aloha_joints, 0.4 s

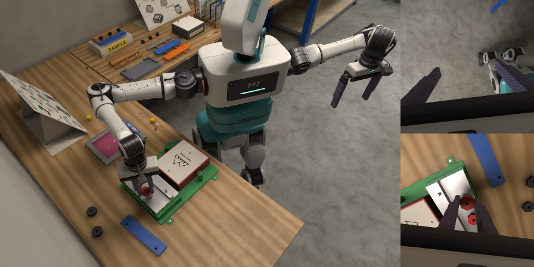R joints 75 97 -69 115 -86 94 -158, 322 -475 117, 0 0 -100, -5 -100 0, 34. L joints 157 78 -117 123 123 -115 49, 279 349 289, 0 0 -100, 0 -100 0, 128. Torso joints 375. Base. Camera 888 -417 1026, -64 18 -75, 29 96 -2
[2.735, 1.357, -2.040, 2.139, 2.153, -2.004, 0.856, 1.00, 1.303, 1.699, -1.207, 2.014, -1.503, 1.642, -2.765, 0.26, 0.375, 0.000, 0.000, 0.000]

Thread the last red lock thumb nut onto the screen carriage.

[2.735, 1.358, -2.040, 2.139, 2.152, -2.004, 0.856, 1.00, 1.269, 1.723, -1.245, 2.057, -1.519, 1.574, -2.793, 0.19, 0.375, 0.000, 0.000, 0.000]
